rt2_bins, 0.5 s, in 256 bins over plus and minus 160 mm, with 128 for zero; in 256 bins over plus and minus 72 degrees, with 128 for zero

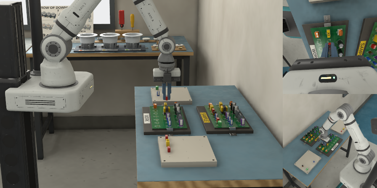R 517 34 81, 0 1 -100, 99 16 0, 8. Base. Camera 670 -1866 680, -13 95 -29, 99 13 -1

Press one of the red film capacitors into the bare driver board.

0 127 124 104 128 128 128 254 128 128 128
